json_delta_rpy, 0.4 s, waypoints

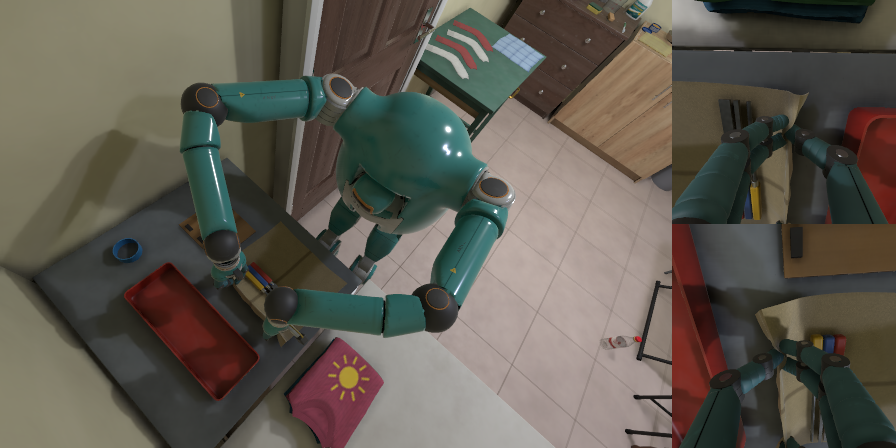R 522 -185 43, -2 0 -100, -99 13 2, 0, tips 0 -9 146, 12 3 146, -12 3 147. L 545 -5 39, -1 1 -100, 99 -15 -1, 0, tips 0 9 146, 12 -3 148, -12 -3 148. Base. Camera 692 68 924, -49 -13 -86, -56 81 20

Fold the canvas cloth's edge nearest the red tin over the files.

{"right": {"position": {"x": -36.9, "y": 5.1, "z": 21.7}, "rotation": {"roll": -1.4, "pitch": -8.1, "yaw": 0.2}, "thumb": {"thumb_x": 0.0, "thumb_y": 17.0, "thumb_z": -8.4}, "index": {"index_x": 0.0, "index_y": -10.7, "index_z": -5.5}, "middle": {"middle_x": 0.0, "middle_y": -13.2, "middle_z": -6.5}}, "left": {"position": {"x": -28.9, "y": 5.5, "z": 21.8}, "rotation": {"roll": -1.0, "pitch": -8.2, "yaw": 0.0}, "thumb": {"thumb_x": 0.0, "thumb_y": -18.9, "thumb_z": -9.1}, "index": {"index_x": 0.0, "index_y": 15.1, "index_z": -7.1}, "middle": {"middle_x": 0.0, "middle_y": 15.2, "middle_z": -7.3}}, "base": {"forward": 0.1, "left": 0.0, "turn_left": 0.0}}
